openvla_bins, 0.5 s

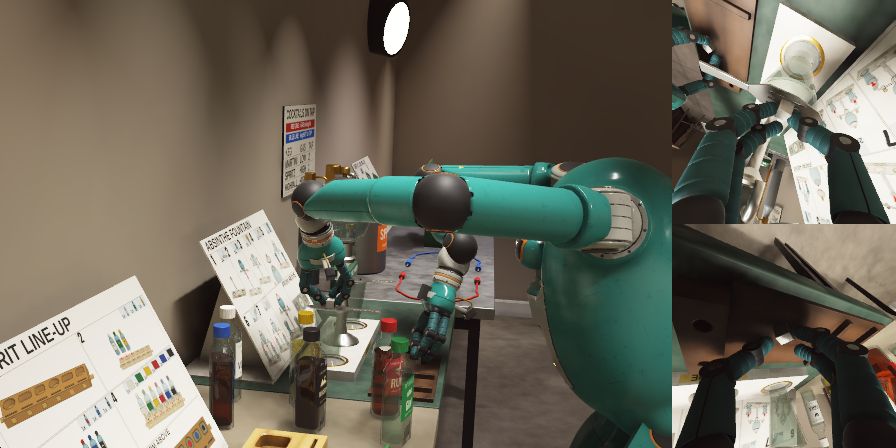R 168 261 1624, -38 91 -16, 29 -5 -96, 22, tips 0 -20 145, 12 19 147, -12 19 147. L -14 143 1575, 13 79 60, -97 22 -8, 7, tips 0 12 145, 12 -15 147, -12 -8 145. Base. Camera 555, 3 -99 -17

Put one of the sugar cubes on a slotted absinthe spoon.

128 128 128 128 128 128 20 128 131 128 128 125 128 128 125 128 128 128 128 128 128 128 33 128 134 129 128 122 129 128 124 128 128 128 128
